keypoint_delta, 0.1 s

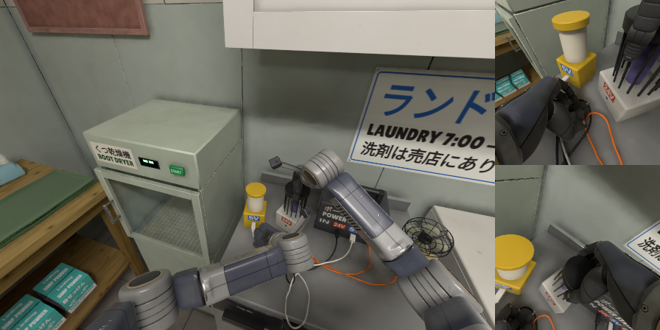R 151 464 515, -11 99 12, 23 -9 97, 63, tips 14 6 124, 21 85 125, 4 83 125, -13 80 122, -28 81 109. L 89 594 433, 31 87 37, 77 -1 -64, 2, tips 20 -34 107, 19 -57 107, 6 -45 62, -10 -43 55, -22 -42 51. Base. Camera 1464, 0 57 82, 100 0 0

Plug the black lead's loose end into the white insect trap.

R500500500505498513497502484t501534495i500482498m500489497r500497499l500500500 L501500502496500501503499496t501492497i501508495m500500500r500500500l501501500 B500500500
